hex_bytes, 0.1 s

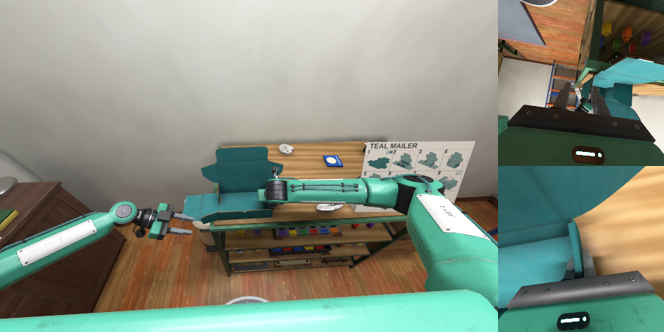R 88 627 425, -2 88 48, 100 -1 6, 9. L -222 594 279, 84 54 7, -8 -1 100, 40. Base. Camera 661, 0 71 71, 100 0 0

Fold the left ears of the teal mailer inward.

800800800800800800ED97B47D588F7FA8177F8A38800800800
